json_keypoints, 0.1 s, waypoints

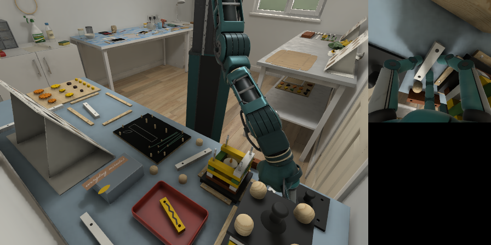R 539 243 16, 0 0 -100, -45 -89 0, 35, tips 0 -26 152, 23 13 152, -21 12 152. Base. Camera 900 75 501, -80 -16 -58, -23 97 3
{"arm": {"points": [539.2, 243.6, 136.2, 551.7, 267.5, 16.1, 526.9, 218.7, 16.3], "thumb": [0.0, -26.0, 152.4], "index": [23.1, 13.3, 152.3], "middle": [-21.1, 12.2, 152.4]}, "base": [0.0, 0.0, 0.000]}

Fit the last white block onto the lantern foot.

{"arm": {"points": [538.4, 243.3, 137.3, 550.1, 265.6, 17.2, 526.9, 220.0, 17.4], "thumb": [0.0, -22.5, 152.4], "index": [20.2, 12.0, 152.3], "middle": [-19.3, 11.3, 152.3]}, "base": [0.4, 0.0, 0.001]}
